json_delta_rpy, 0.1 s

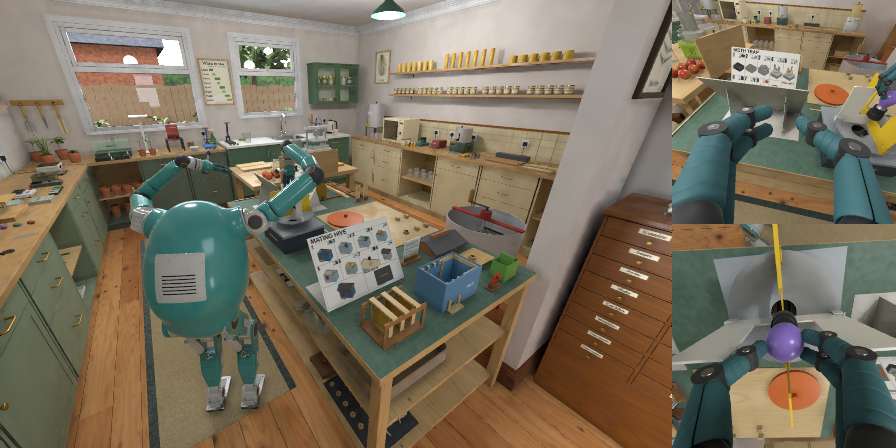R 404 -363 301, -1 1 -100, 87 50 0, 34, tips 0 -26 145, 12 26 146, -12 24 147. L 537 -1 389, 57 -74 -36, -79 -61 0, 25, tips 0 21 146, 12 -20 147, -12 -20 147. Base. Camera -1083 -510 792, 90 -6 -43, -7 -100 -1

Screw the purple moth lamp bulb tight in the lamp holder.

{"right": {"rotation": {"roll": 0.0, "pitch": 0.2, "yaw": -11.9}, "grip": 0.15}}
